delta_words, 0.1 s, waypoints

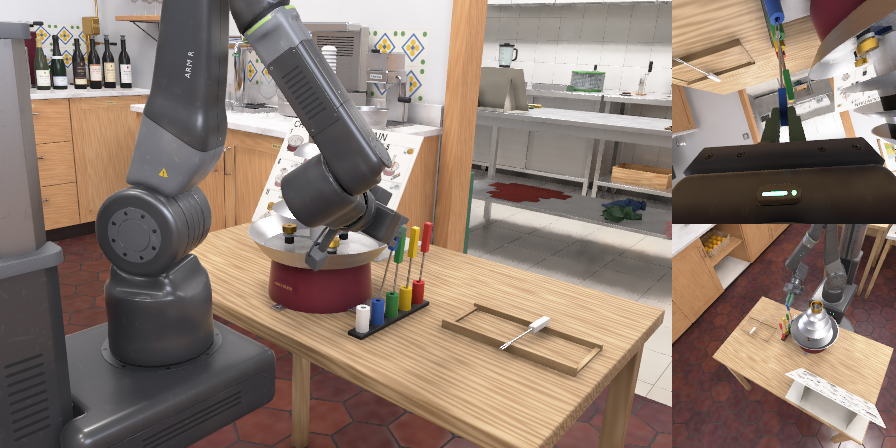R 100 274 905, 53 43 73, -73 -21 65, 11. Base. Camera 1219, 1 29 96, 100 -3 0

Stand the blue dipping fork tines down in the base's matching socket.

R left 9 down 2 away 7 tipnear 3 tipright 4 close 11 B500500500
